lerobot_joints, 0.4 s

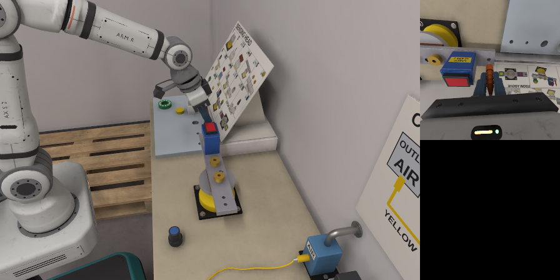R joints 1 6 114 -2 40 7, 558 -13 169, 34 -3 -94, 10 99 0, 14. Torso joints 433. Camera 267 -688 673, 32 71 -63, 91 -42 -2
{"j1.pos": 0.8, "j2.pos": 6.4, "j3.pos": 113.5, "j4.pos": -2.4, "j5.pos": 40.1, "j6.pos": 6.8, "grip.pos": 13, "t1.pos": 433.3}

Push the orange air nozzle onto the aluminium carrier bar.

{"j1.pos": 0.8, "j2.pos": 6.9, "j3.pos": 114.1, "j4.pos": -2.8, "j5.pos": 39.0, "j6.pos": 7.1, "grip.pos": 0, "t1.pos": 433.3}
